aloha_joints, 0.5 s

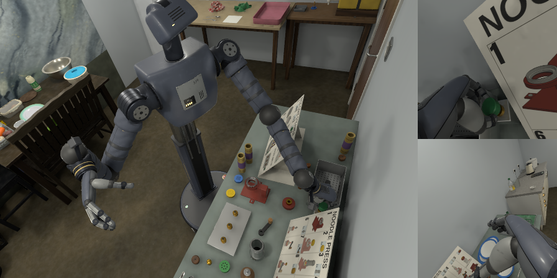R joints -4 41 62 136 68 -87 74, 401 -438 1384, 70 56 -44, 63 -77 1, 96, tips 15 -12 123, 21 106 124, 4 106 125, -13 107 122, -28 104 102. L joints 47 6 -45 43 -2 -70 81, 681 200 921, 0 0 -100, -69 -73 0, 19, tips 14 -24 124, 15 -71 125, 6 -44 63, -10 -42 56, -22 -42 51. Torso joints 908. Base. Camera 850 -358 1963, -59 31 -74, 60 78 -15
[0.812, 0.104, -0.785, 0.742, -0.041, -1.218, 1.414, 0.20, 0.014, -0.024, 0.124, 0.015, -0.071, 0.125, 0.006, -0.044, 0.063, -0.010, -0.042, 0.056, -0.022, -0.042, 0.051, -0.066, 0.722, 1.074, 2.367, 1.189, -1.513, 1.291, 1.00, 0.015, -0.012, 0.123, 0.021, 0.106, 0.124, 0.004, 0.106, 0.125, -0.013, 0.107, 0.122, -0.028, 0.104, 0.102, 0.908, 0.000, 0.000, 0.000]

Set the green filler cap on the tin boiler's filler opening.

[0.821, 0.065, -0.791, 0.620, -0.062, -1.130, 1.441, 0.05, 0.016, -0.035, 0.121, 0.017, -0.059, 0.123, 0.006, -0.045, 0.063, -0.010, -0.043, 0.056, -0.021, -0.041, 0.052, -0.066, 0.721, 1.074, 2.367, 1.190, -1.513, 1.291, 1.00, 0.015, -0.012, 0.123, 0.021, 0.106, 0.124, 0.004, 0.106, 0.125, -0.013, 0.107, 0.122, -0.028, 0.104, 0.102, 0.908, 0.000, 0.000, 0.000]
